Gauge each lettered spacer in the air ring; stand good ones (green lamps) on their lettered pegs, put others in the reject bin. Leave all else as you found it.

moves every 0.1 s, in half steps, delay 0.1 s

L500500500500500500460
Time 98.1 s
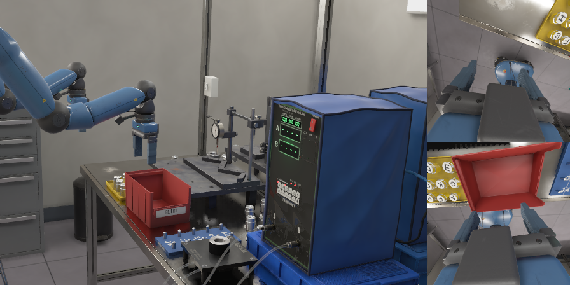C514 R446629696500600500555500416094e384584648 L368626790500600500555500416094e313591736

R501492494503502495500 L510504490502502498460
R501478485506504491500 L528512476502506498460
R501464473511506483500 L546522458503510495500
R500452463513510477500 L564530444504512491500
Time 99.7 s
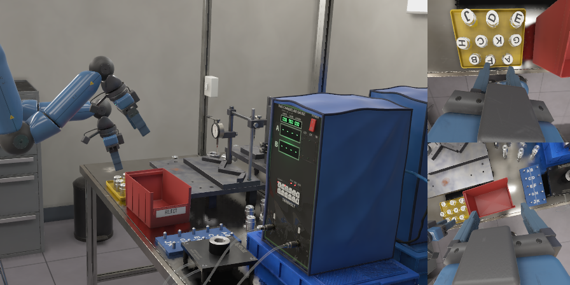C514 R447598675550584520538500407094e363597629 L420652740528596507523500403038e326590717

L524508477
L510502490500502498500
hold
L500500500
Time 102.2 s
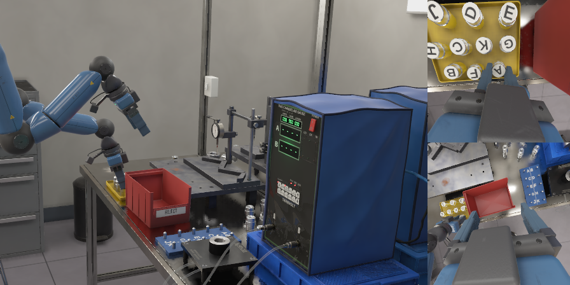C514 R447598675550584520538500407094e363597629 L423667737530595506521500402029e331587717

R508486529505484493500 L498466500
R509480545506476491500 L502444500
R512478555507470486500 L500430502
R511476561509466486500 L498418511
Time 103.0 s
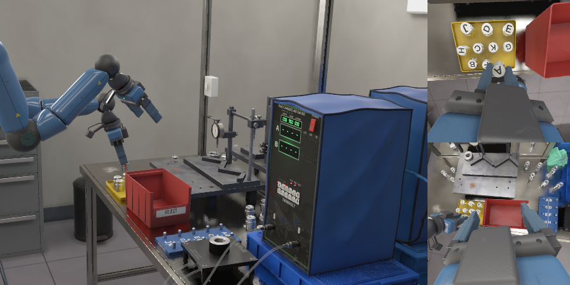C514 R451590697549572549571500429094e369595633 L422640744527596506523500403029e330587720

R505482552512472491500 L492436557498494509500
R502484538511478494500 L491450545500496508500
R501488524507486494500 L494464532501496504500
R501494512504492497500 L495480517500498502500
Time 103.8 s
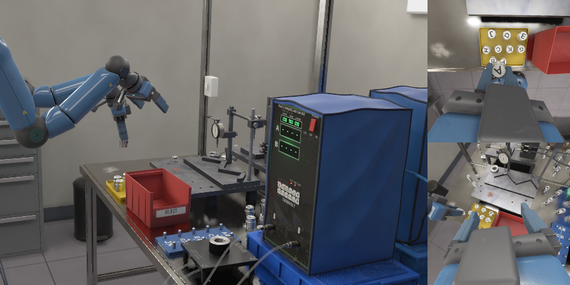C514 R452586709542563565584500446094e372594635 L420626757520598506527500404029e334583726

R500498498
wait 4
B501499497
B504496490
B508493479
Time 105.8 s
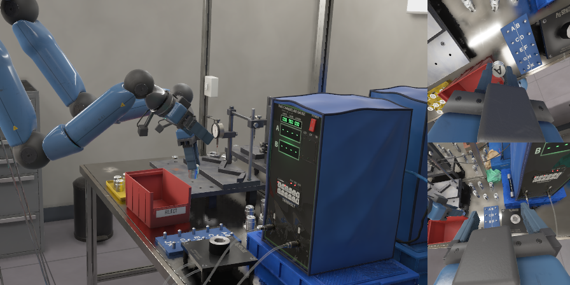C514 R496586600570563533542500409094e388594578 L494626658520598494471500404029e408583674

B522477439
B519481446
B516484455
L497496505 B513488465
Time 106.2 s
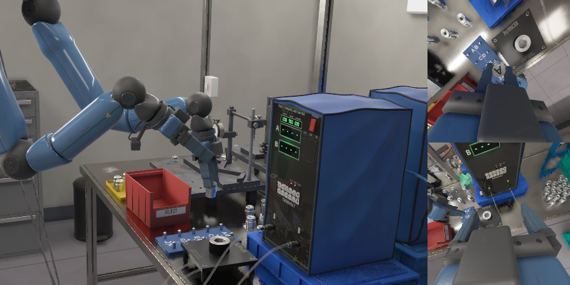C514 R497586561575563520525500403094e387594561 L505626619519598491454500411029e422583652

B509491475
B505495486
hold
hold
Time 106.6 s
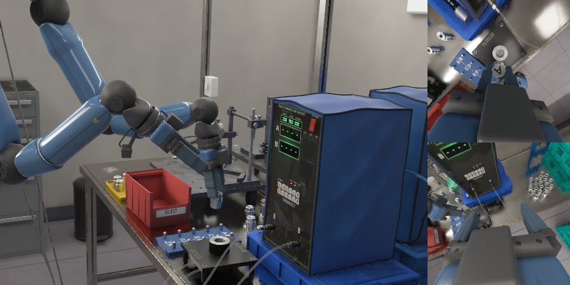C514 R495586548576563515519500402094e385594556 L507626604518598490449500414029e425583646

hold
hold
hold
hold
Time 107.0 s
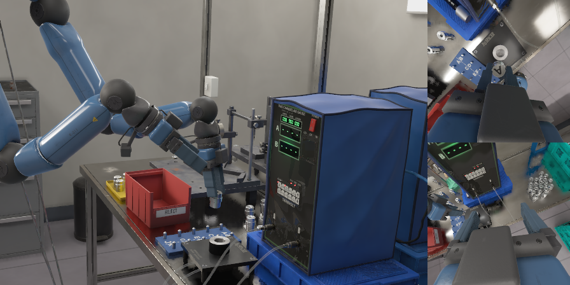C514 R495586549576563515519500402094e385594556 L507626606519598489449500414029e425583646

hold
hold
hold
R511494506500494498500 L504522497497498496500
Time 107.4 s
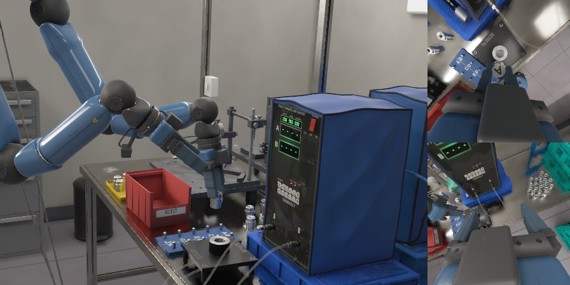C514 R495586549576563515519500402094e386594556 L507626605518598489449500414029e425583646

R528490508501486494500 L508546490497496495500
R545486511502478491500 L510560488496494493500
R556482513504472489500 L512560487496494491500
R561480516505472487500 L510550490496496493500
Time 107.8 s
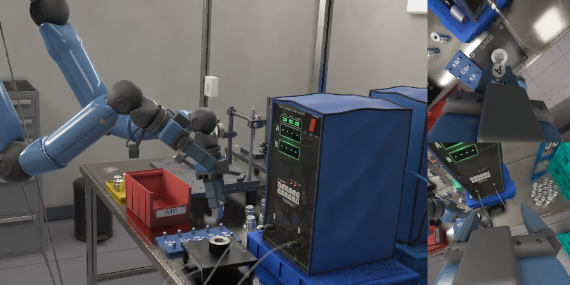C514 R502584551577559525531500405094e393590553 L508636603523597488452500412029e423584646

R557480517506472489500 L507538492497496495500
R548482514506474489500 L503522495497498495500
R539484512504480491500 L500508498
R528488508503486493500
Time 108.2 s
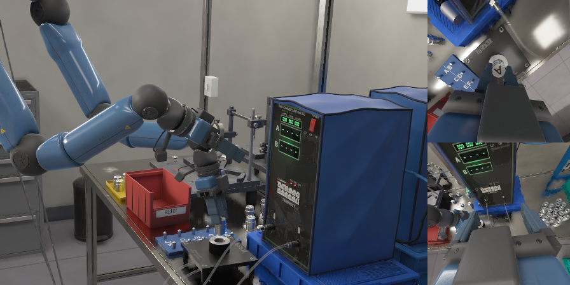C514 R515580554574551543550500413094e403584549 L510644602527595486454500411029e423585646

R518492506503490495500 L498498500
R509496504502494498500 L498498500500498500500
hold
L500498500
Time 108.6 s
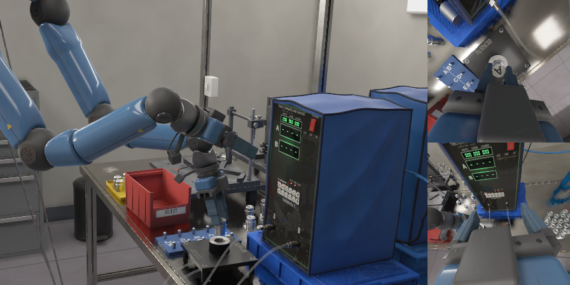C514 R518579555573549549556500417094e405582548 L510644602527595486454500411029e423585646

hold
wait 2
L498500500
L500504500
L500508500
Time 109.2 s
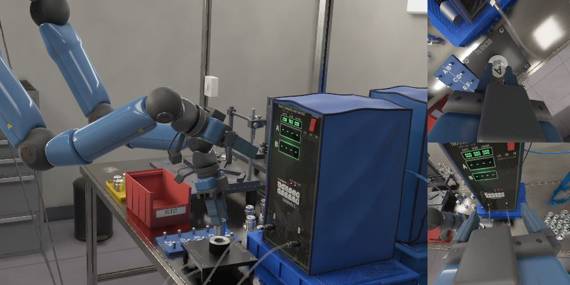C514 R518579555573549548555500417094e405582548 L510645602527595486454500411029e423585646

L500508500
L498508500
L498508500
L498508500
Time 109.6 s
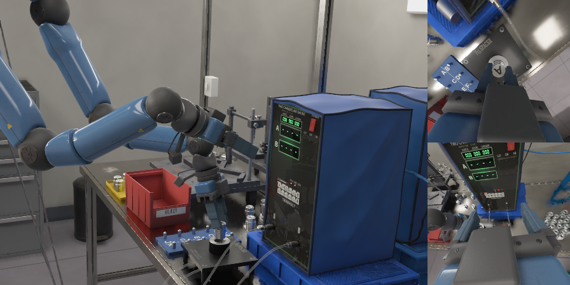C514 R518579555573549548555500417094e405582548 L510647602527595486454500411029e423585646

L500508500
L500508500
L500508500
L500508500
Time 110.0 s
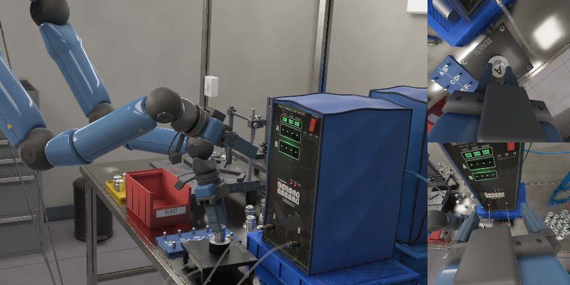C514 R518579555573549548555500417094e405582548 L510649602527595486454500411029e423584646

L500510500
L500512502
L500508502
L500508502
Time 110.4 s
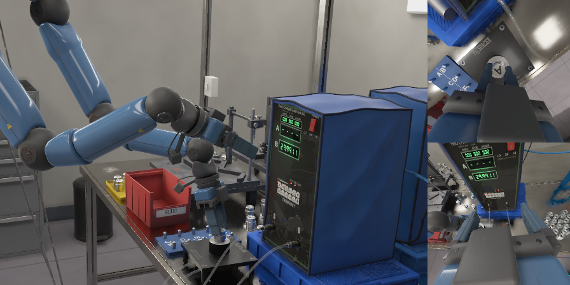C514 R518579555573549548555500417094e405582548 L510652601527595486454500411029e424584645

L500508500
L500506500
hold
hold
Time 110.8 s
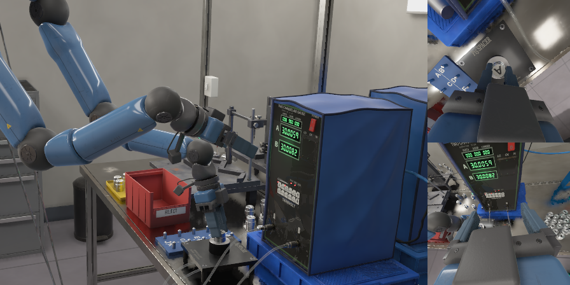C514 R518578555573549548555500417094e405582548 L510653601527595486454500411029e424584645

hold
hold
hold
hold
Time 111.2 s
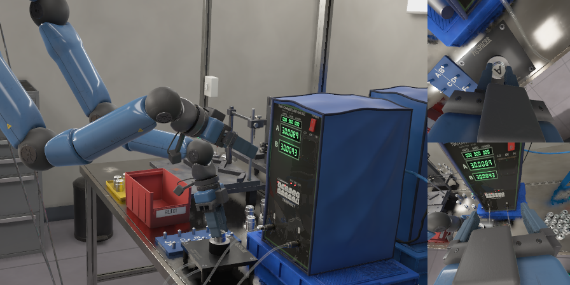C514 R518579555573549548555500417094e405582548 L510653601528595486454500411029e424584645

hold
hold
hold
hold
